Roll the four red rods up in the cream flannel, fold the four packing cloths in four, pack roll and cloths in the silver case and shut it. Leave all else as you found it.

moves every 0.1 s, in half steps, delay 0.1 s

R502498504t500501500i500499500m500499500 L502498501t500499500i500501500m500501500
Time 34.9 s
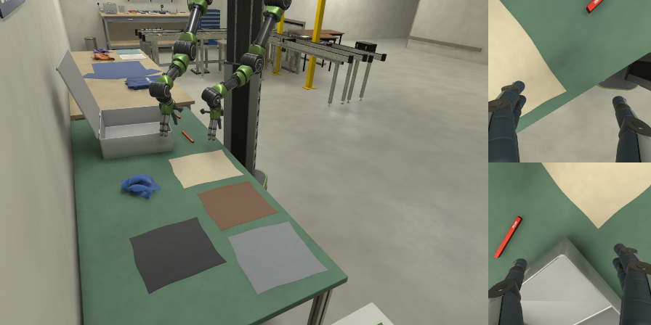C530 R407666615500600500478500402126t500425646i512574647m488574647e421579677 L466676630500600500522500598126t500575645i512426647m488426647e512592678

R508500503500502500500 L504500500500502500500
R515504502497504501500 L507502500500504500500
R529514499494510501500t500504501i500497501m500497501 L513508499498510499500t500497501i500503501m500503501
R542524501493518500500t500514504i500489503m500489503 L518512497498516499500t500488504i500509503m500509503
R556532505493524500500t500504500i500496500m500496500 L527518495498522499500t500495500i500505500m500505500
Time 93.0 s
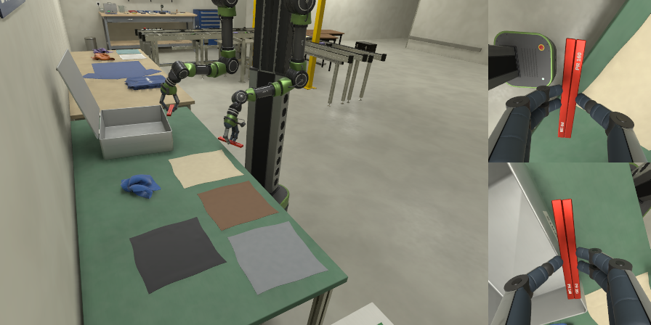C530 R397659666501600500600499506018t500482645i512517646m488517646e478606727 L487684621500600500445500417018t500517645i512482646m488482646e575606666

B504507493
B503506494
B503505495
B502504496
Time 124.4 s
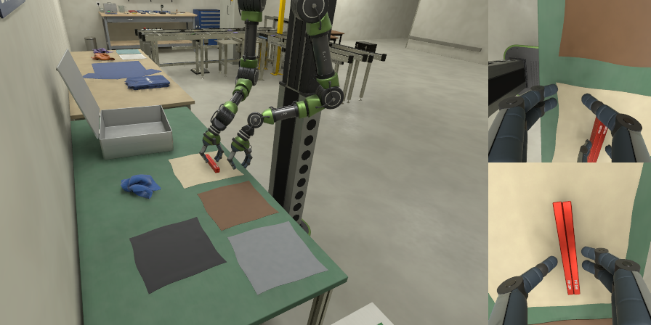C530 R465691584500600500590500544035t500473645i512526646m488526647e507607669 L501686561499600500412500453035t500527645i512474646m488474646e597599576

R505490522500498500500
R508498536
R513502551501498498500m500499500 L499500502
R516504565501498498500m500499500 L496502507
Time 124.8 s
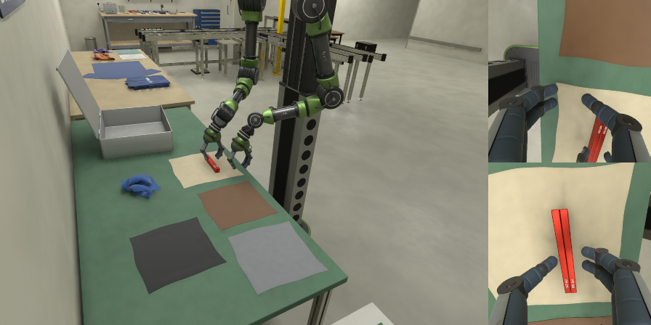C530 R466690588500600500589500545035t500473645i512526646m488526647e509606674 L501686561499600500412500453035t500527645i512474646m488474646e597599576

R518506573501496498500m500499500 L491506514499500497500
R519508578m500501500 L483510523
R519508578m500499500 L477516533501498498500
R518508573501498498500t500501500i500499500m500501500 L472522537501498498500t500496500i500503500m500502500
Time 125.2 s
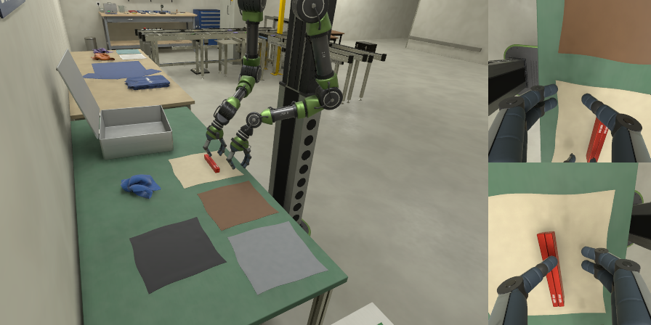C530 R469691600501600501589499547035t500473645i512526646m488525647e513605685 L499688564500600500412500453035t500527645i512474646m488474646e594601573

R517510567501498498500m500499500 L471524538502498497500t500501500i500499500m500499500
R514510553m500501500 L474524533t500496499i500503499m500503499
R512510541m500500499 L480522528t500501500i500499500m500500501
R507512526m500500499 L489522517
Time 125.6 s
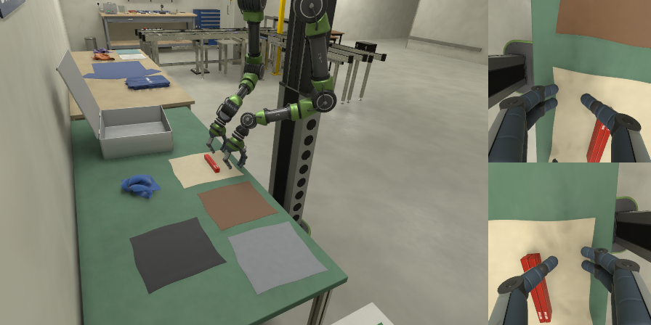C530 R471693611502600501588498547034t500474645i512525646m488525647e517603692 L494692569502600501412502452032t500525645i512476646m488476646e587603571

R505516515m500499500 L495522511i500499501m500499501
R504520509m500500501 L498522506
R503520507 L500520504
R502518504 L499518502
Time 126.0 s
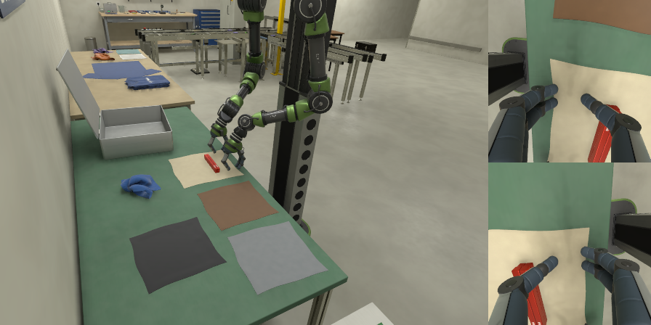C530 R472695613502600501588498547034t500474645i512525646m488525647e517603693 L493695571502600501412502452034t500526645i512474647m488475647e585603570

R501514503 L499514502
hold
R500504500
hold
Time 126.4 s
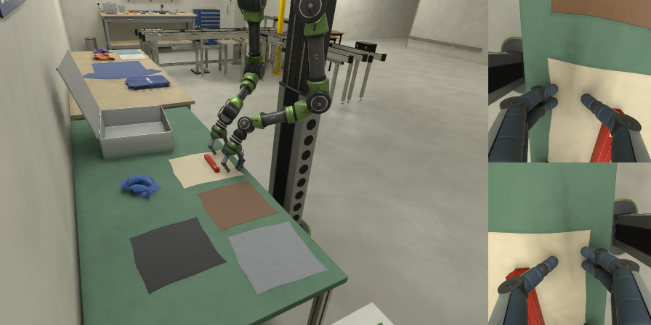C530 R472698614502600501588498547034t500474645i512525646m488525647e517603692 L493698572502600501412502452034t500526645i512475647m488475647e584604570

hold
R500500500m500499499 L500500500i500501500m500501500
R498500499t500507498i500494499m500493498 L498500499t500493498i500507498m500507498
R497500498t500515495i500488497m500487496 L497500498t500485495i500513496m500513496
R495500497t500521492i500484495m500483495 L495500497t500479492i500517494m500517494
R495500497t500517494i500486496m500486496 L495500497t500483494i500514496m500514496
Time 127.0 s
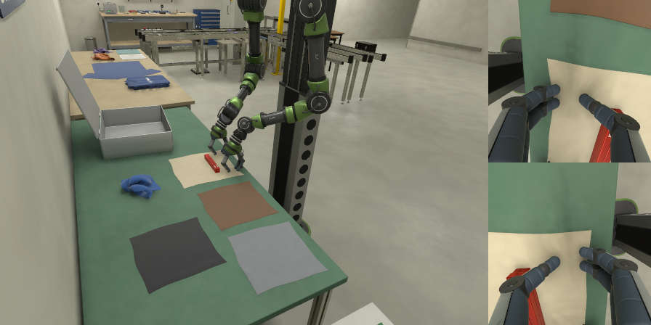C530 R472698613502600501588498547016t500483642i512518645m488517644e517603692 L492698571502600501412502452016t500516642i512483644m488483645e584604570

R497500498t500509497m500491498 L495500497t500507504i500496503m500497503
R497500498t500489506i500507504m500507504 L497500498t500509506i500494504m500494504
R497498498t500492505i500504503m500504503 L497500498t500503503i500498502m500498502
R495498497t500490506i500506504m500507504 L497498498t500503502i500498501m500499501
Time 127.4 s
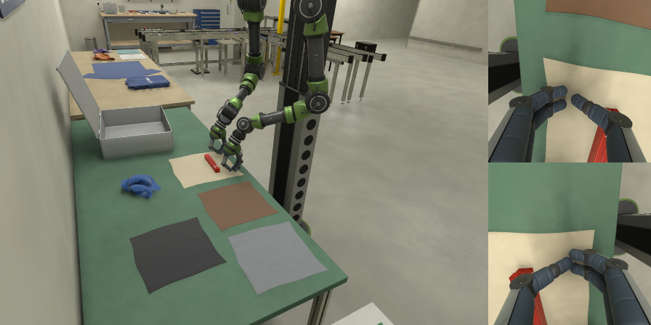C530 R471698613502600501588498547003t500490641i512511644m488510644e517604691 L492698571502600501412502452012t500515644i512485645m488486646e583604571

Rt500500501i500499500m500500501 L494498498t500495499i500504499m500505499
R496500500t500498502i500500501m500500501 L494498498t500500502i500502501m500502501
R496500500t500502501i500497501m500497501 L495500497
R494500498t500502501m500497501 L497500498t500499501i500502501m500502501
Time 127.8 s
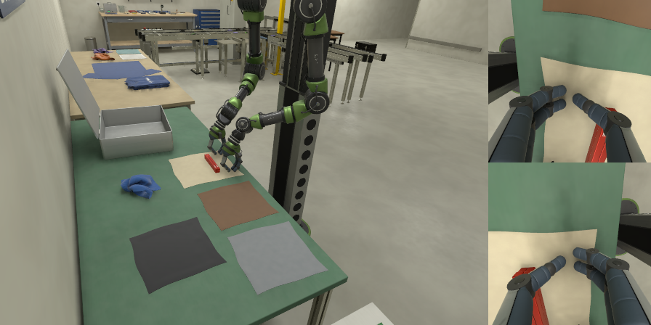C530 R470698613502600501588498547010t500486645i512513646m488513646e517604690 L491698570502600501412502452007t500512644i512488646m488489646e582604571

Rt500503501i500496501m500496501 L497500498t500497501i500503501m500504501
R497500498t500504501i500495500m500495500 L497500498t500496500i500504500
R497500498t500504501i500494500m500494500 L497500498i500504500m500505500
Rt500505500i500494500m500494500 Lt500496500i500505500m500506500
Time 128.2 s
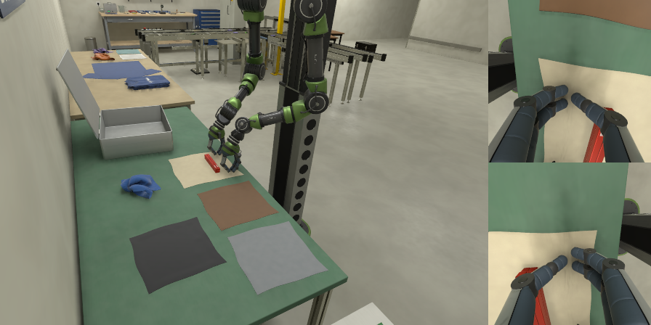C530 R469698612502600501588498547002t500489646i512509647m488508647e517604690 L490698570502600501412502452001t500509645i512491646m488492647e581604571

Rt500506500i500494500m500494500 Lt500496500i500504500
Rt500506500i500494500m500494500 L500500500t500496500i500505500m500506500
Rt500506499i500495499 Lt500496500i500505500
Rt500508496i500493497m500493497 Lt500495500i500505500
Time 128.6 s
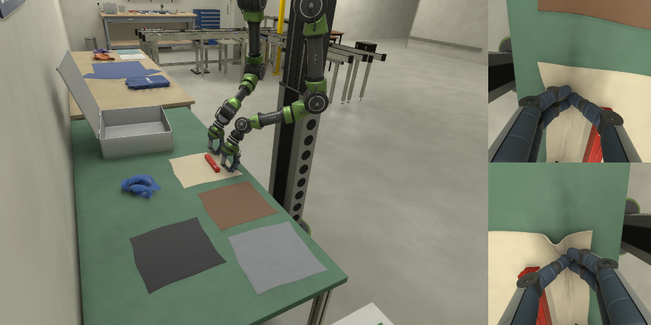C530 R469697612501600501588498547000t500493647i512504648m488504648e517604690 L490697570502600501412502452000t500506646i512495647m488497647e581604571

Rt500517491i500486493m500486493 Lt500496498i500503498m500505498
Rt500523486i500481490m500480489 Lt500487493i500510495m500512494
Lt500480488i500516491m500518490
Rt500520488 Lt500478487i500517491m500519490
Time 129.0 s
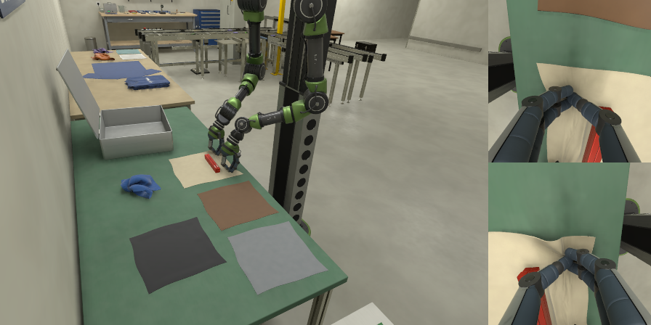C530 R469698612502600501588498547000t500497645i512501646m488501647e517604690 L490698570502600501412502452000t500504645i512498646m488498647e581604571

Rm500483491 Lt500480489i500516492
Lm500517491
hold
R500498500 L500498500
R500496500 L500496500
R500492500 L500490500
R502488501 L502486501
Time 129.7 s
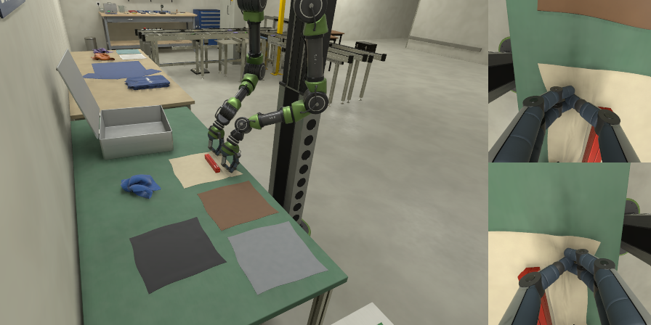C530 R469697612502600501588498547000t500498644i512500646m488500647e517604690 L489697570502600501412502452000t500502644i512499646m488500646e581604571

R502484501 L502486501
R502486501t500519489 L502486501
R502490501
hold
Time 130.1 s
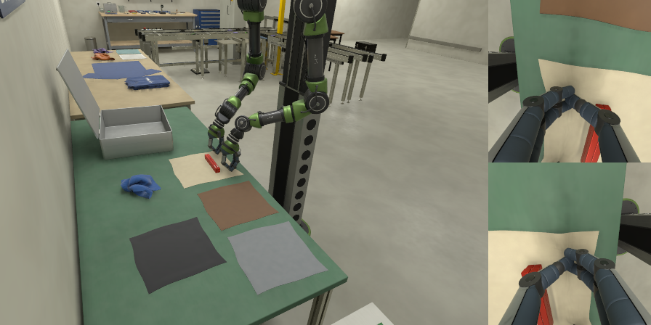C530 R469695612502600501588498547000t500498644i512500646m488500647e518604691 L489695570502600501412502452000t500502644i512499646m488500646e582604571

Lt500503501i500497500m500496500
Rt500497501i500504500m500504500
Lt500503501i500497501
Ri500503500m500503500 Lt500498499i500501499m500501499
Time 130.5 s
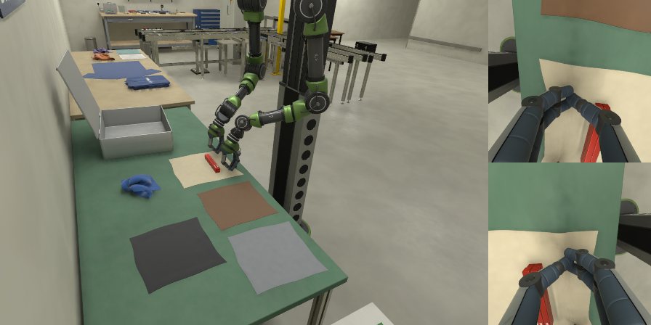C530 R469695612502600501588498547000t500496645i512502647m488502647e518604691 L489695570502600501412502452000t500504645i512496646m488496647e582604571

Rt500502499i500498499m500498499 Lt500499499
Rt500501499i500498499m500499499 Li500502499
hold
Rt500501500 Lt500498499
Rt500502499m500498499
hold
Rt500502500
Rt500502500
hold
Rt500500499i500499500m500499500 Lt500499500
hold
Ri500499500
Ri500499499
Rt500502500i500499499m500498499
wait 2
Rt500501500m500499500
Ri500499500
hold
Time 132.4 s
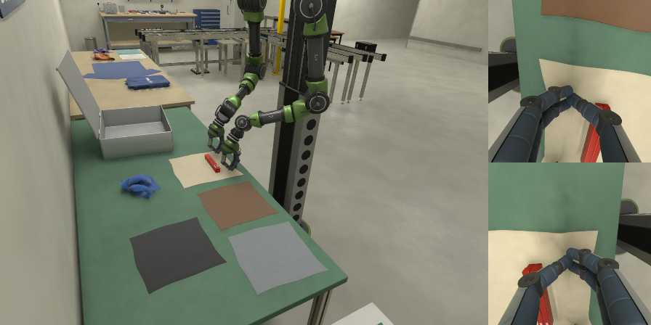C530 R469695612502600501588498547000t500495644i512504647m488504647e518604691 L489695570502600501412502452000t500504645i512496646m488496646e582604571

Rt500500499
Ri500499500m500499500
hold
Rt500501500i500499499m500499499
Rt500502500
Ri500498499m500498499
hold
Ri500498500
Ri500499500m500499500 Li500501500
Rt500501500
Rt500500499
Rt500501500m500499499
Lm500501500
Rm500499499
hold
Lt500500499
hold
hold
Lt500498499m500501499
Lt500498500i500501499
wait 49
Lt500500499
Li500501500
hold
Lt500499500
hold
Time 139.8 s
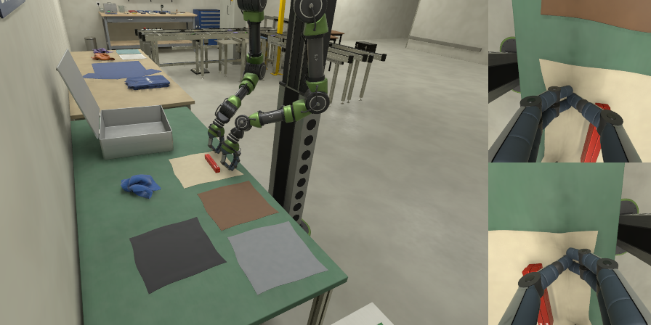C530 R469695612502600501588498547000t500496645i512504647m488504647e518604691 L489695570502600501412502452000t500504644i512496646m488496646e582604571

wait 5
Li500502499
Rt500498500i500501500m500501500 Lt500501500i500499500m500499500
Rt500489501i500511501m500511501 L502498501t500511501i500489501m500489501
R502498501t500479501i500517500m500518500 Lt500524501i500481501m500477501
R503498502t500475500i500523500m500523500 L504498500t500527501i500476501m500474501
R507500504i500520499m500519499 L506500502i500480500m500480500
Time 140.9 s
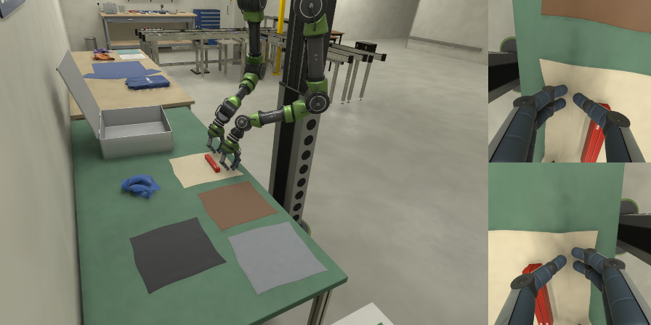C530 R469695612502600501588498547022t500478646i512518647m488519647e518604691 L490695570502600501412502452027t500524646i512481647m488479647e583604571

R507500507 L508500503t500509500
R507500507m500506500 L508500503m500496499
R507500507499500502500 L511498502499500502500i500498500
R507500507t500499500 L511498502
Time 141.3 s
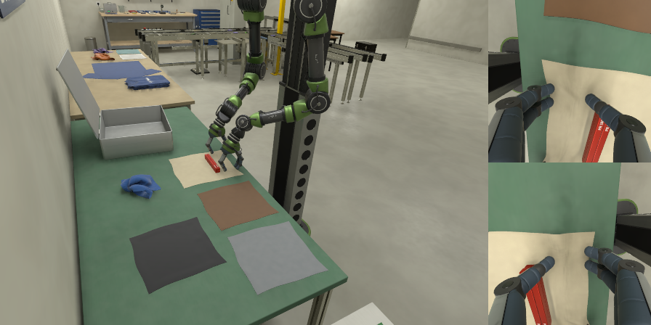C530 R470695613501600501588498547045t500468646i512531646m488530647e518603692 L491695570502600501412502452046t500532646i512469647m488469647e584604571

R509500508 L511500502
R509498508 L509500501
R509498508499500502500 L511500502
R507500507 L511500502499500502500
